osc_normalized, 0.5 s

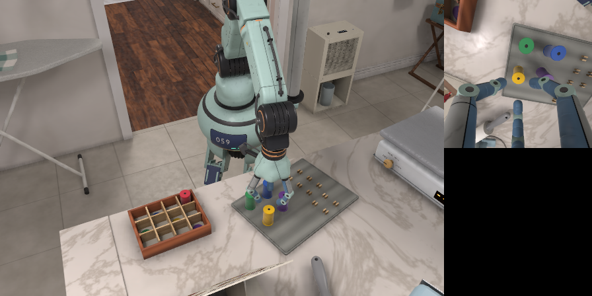R 463 228 119, 1 0 -100, -61 79 0, 45, tips 0 -31 146, 26 15 146, -27 15 147. Base. Camera 1156 312 882, -72 -22 -65, -28 96 -2

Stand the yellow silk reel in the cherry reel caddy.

[0.001, 0.010, -0.043, -0.002, 0.009, 0.002, 0.37, 0.000, 0.000, 0.000, 0.000, 0.000, 0.000, 0.000, 0.000, 0.000, 0.000, 0.000, 0.000]
